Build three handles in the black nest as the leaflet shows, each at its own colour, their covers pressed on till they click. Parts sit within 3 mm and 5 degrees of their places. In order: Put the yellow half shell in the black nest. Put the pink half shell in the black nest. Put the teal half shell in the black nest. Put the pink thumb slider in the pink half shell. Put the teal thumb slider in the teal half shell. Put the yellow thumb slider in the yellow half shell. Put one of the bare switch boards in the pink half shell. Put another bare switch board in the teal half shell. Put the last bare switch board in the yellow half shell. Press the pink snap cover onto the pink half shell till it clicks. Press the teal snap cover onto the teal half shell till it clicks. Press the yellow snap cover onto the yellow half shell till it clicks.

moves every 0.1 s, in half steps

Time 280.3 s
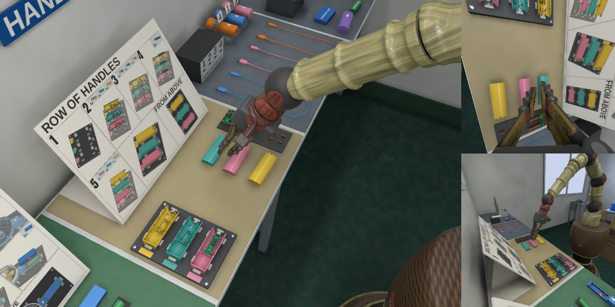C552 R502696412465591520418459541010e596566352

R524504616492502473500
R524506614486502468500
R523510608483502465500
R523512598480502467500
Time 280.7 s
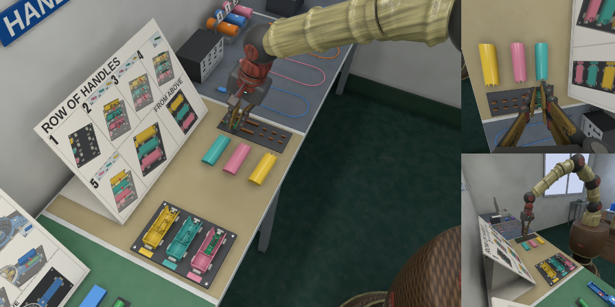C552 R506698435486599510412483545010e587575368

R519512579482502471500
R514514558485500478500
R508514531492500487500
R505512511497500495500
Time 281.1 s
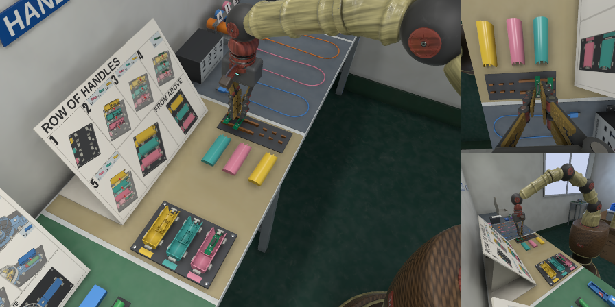C552 R508702446500600499411500546010e580588381

R502504500
R502498498
hold
hold
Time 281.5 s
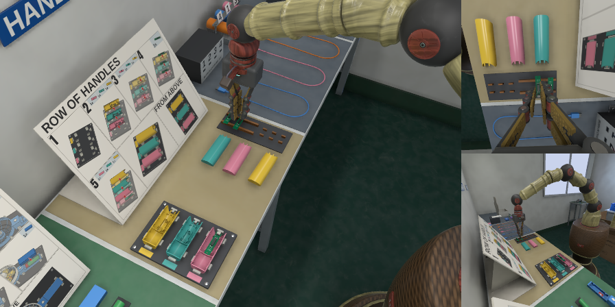C552 R508703446500600500411500546010e579589381

hold
hold
R501494496
R499494494
hold
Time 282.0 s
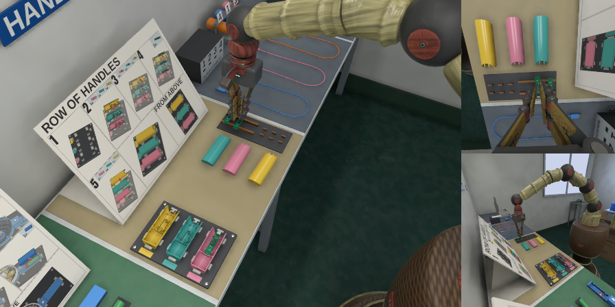C552 R508703446500600500411500546010e579589381

hold
hold
hold
hold
R503496496
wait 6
R502510498
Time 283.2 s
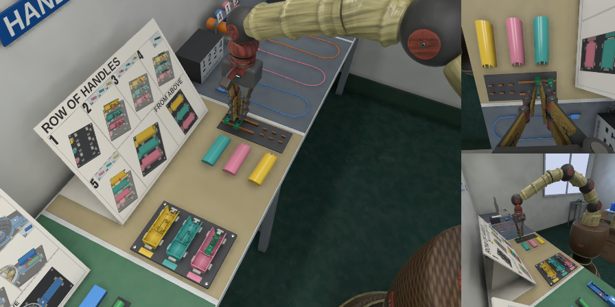C552 R508703446500600500411500546010e579589381

R502524500
R502530498
R502522498
R503510496
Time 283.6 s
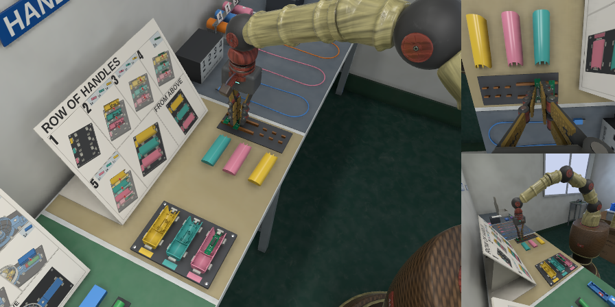C552 R508708446500600500411500546010e578591382

hold
hold
R502498498500498500497
R502498498500498500496
hold
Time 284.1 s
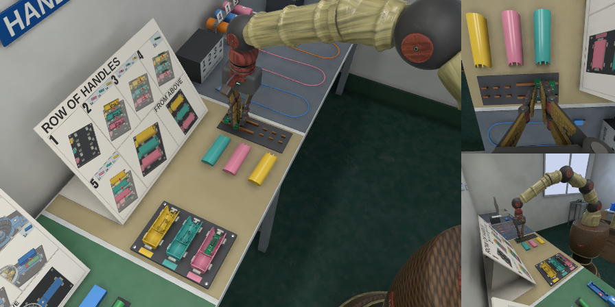C552 R508708446500600500411500545010e578591382

hold
hold
R500496498
hold
hold
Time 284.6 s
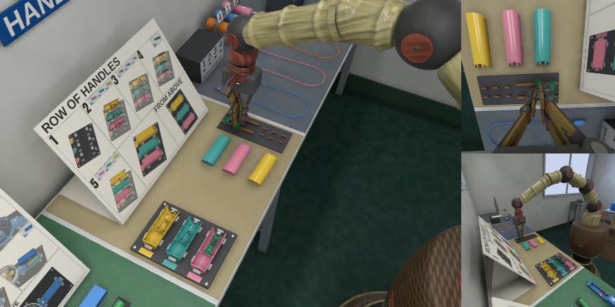C552 R508709446500600500411500545006e578592382

hold
R501484494
R500472488502500502500
R490462468509500509500
R481462445514500516500
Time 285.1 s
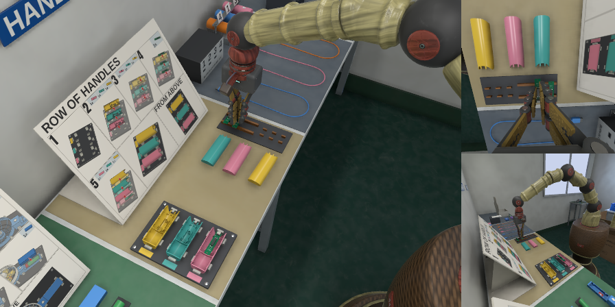C552 R507705444497600502411497545006e580587379

R471464419519500525500
R465472402520500531500
R464480396520500533500
R462484396517500535500
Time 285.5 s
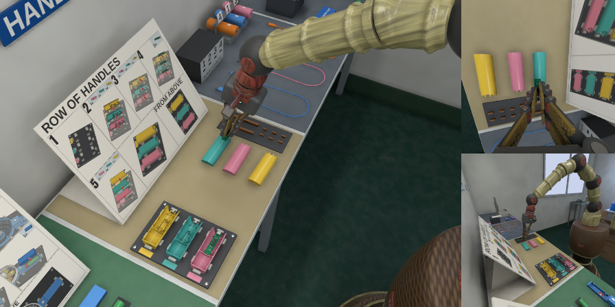C552 R500699425478596516414473543006e587574363

R462488396514498532500
R462492394508498527500
R462494394500498516500
R464496394493498505500
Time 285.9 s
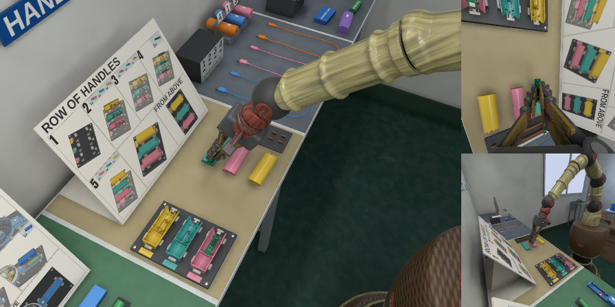C552 R494698407461589522420455540006e591569350

R464498394487498494500
R465500392484498486500
R464502394481498477500
R468504395480498469500
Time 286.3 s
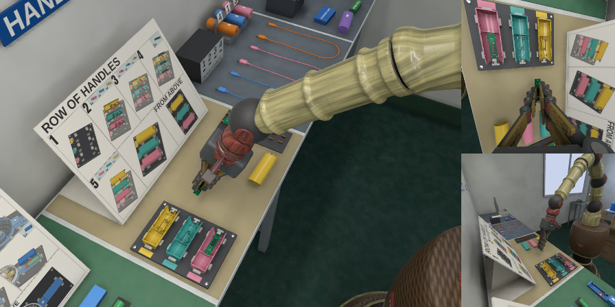C552 R485699382468594513416466543006e586569344

R469508401481500465500
R472512409485500464500
R480514429489500466500
R485514447490500472500
